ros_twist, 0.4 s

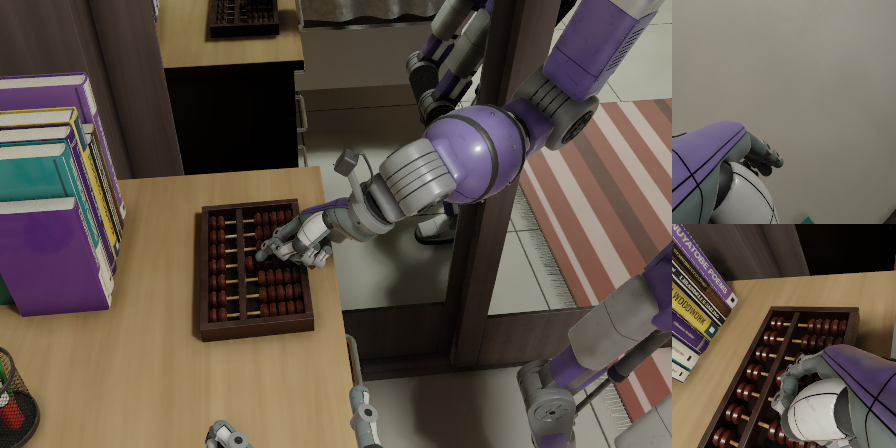R 503 -77 50, 65 46 -60, 23 -88 -42, 0, tips 33 78 95, 30 109 122, 6 41 64, -10 38 59. L 500 244 240, 33 -94 11, -90 -35 -26, 96, tips 15 12 123, 21 -106 124, 4 -106 125, -13 -107 122. Camera 499 523 704, -8 -72 -69, -99 11 0

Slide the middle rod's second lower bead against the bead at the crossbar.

right_twist: {linear: {x: 0.017, y: 0.002, z: 0.013}, angular: {x: 0.00, y: 0.00, z: 0.00}}
right_gripper: {position: 0.000}
right_thumb: {thumb_x: 0.000, thumb_y: 0.000, thumb_z: 0.000}
right_index: {index_x: -0.002, index_y: 0.001, index_z: -0.003}
right_middle: {middle_x: 0.000, middle_y: 0.000, middle_z: 0.000}
right_ring: {ring_x: 0.000, ring_y: 0.000, ring_z: 0.000}
left_twist: {linear: {x: 0.000, y: 0.000, z: 0.000}, angular: {x: 0.00, y: 0.00, z: 0.00}}
left_gripper: {position: 0.096}
left_thumb: {thumb_x: 0.000, thumb_y: 0.000, thumb_z: 0.000}
left_index: {index_x: 0.000, index_y: 0.000, index_z: 0.000}
left_middle: {middle_x: 0.000, middle_y: 0.000, middle_z: 0.000}
left_ring: {ring_x: 0.000, ring_y: 0.000, ring_z: 0.000}
